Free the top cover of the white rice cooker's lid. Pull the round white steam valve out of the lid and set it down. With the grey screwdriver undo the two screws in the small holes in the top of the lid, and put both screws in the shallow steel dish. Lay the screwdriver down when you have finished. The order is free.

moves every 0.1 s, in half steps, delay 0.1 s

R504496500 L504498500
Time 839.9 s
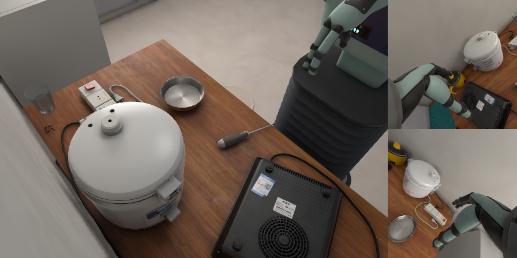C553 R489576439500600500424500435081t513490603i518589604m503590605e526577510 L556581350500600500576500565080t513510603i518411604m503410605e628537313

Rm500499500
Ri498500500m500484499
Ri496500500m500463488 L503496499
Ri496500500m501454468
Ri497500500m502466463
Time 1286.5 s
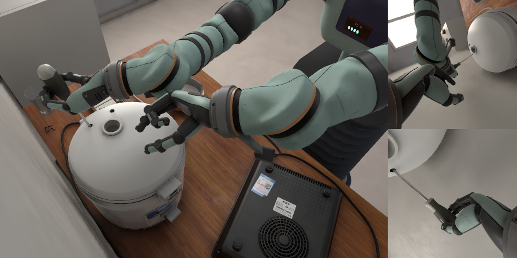C553 R438596346418512556447517417023t513520605i520556606m505556605e524601401 L483588312419547464541500409015t513480604i513441605m505463562e596554328

hold
hold
hold
hold
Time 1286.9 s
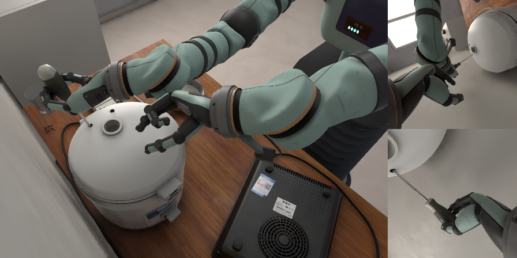C553 R438596346418511556446517417023t512520605i520556606m505556605e527602399 L483588312419547464541500409015t513480604i513441605m505463562e596554328

R505498507499500502500
R508500511496498505500
R510500511494484504500
R511500514495470502500
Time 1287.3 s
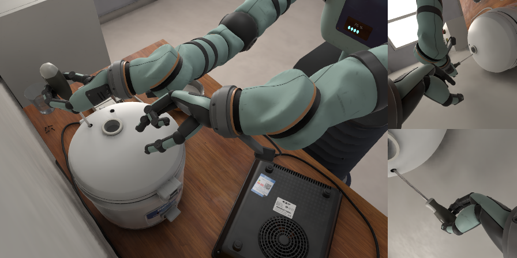C553 R439596346416511553448514416023t512520605i520556606m505556605e526605400 L483588312419547464541500409015t513480604i513441605m505463562e596554328

R512500517495466502500t505518495i499490497
R510502516495464502500
R508502515495464502500
R508502515496464503500
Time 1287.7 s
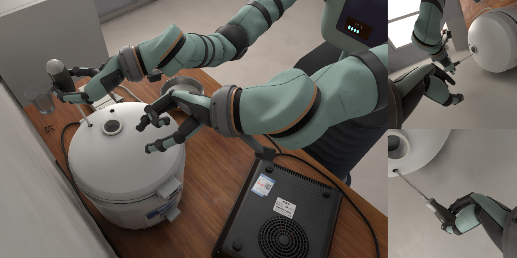C553 R441596349405511529472510405023t512520605i520556606m505556605e524620409 L483588312419547464541500409015t513480604i513441605m505463562e595554328

R508502515496464503500
R506504514496462503500
R506504514497462501500
R506502516497464501500
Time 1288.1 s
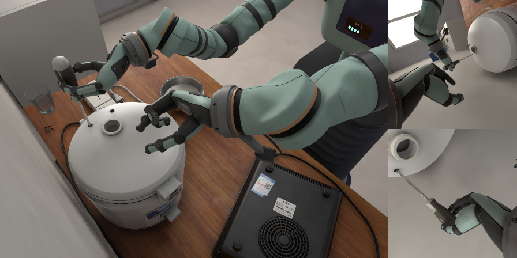C553 R443596350400509501499507400023t513520605i520556606m505556605e520628421 L483588312419547464541500409015t513480604i513441605m505463562e595554328

R503502512499464502500
R501504507500462500500
R499504506501462498500
R499502506501462498500
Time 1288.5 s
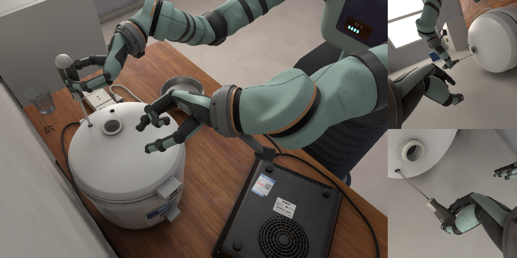C553 R443596351404508474526506404023t513520605i520556606m505555605e514627434 L483588312419547464541500409015t513480604i513441605m505463562e595554328

R497502507500462500500
R497502507500462500500
R497502507503462499500
R497500507503464499500
